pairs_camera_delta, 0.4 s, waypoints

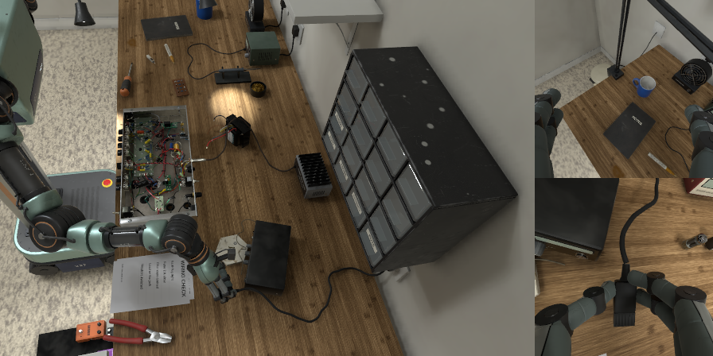R -102 295 975, 42 71 57, 13 57 -81, 13, tips 0 -16 144, 12 12 145, -12 17 146. L -497 -936 1314, 31 -10 95, 86 45 -24, 126, tips 0 75 145, 12 -74 147, -12 -74 147. Camera 1056, 11 -56 -82

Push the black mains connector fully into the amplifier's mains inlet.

R: position x=+1 y=-3 z=-5 grip=-13 thumb thumb_x=+0 thumb_y=+34 thumb_z=-20 index index_x=+0 index_y=-23 index_z=-12 middle middle_x=+0 middle_y=-33 middle_z=-17 | L: position x=+1 y=-3 z=-3 rotation rx=+0.0 ry=+0.1 rz=+0.0
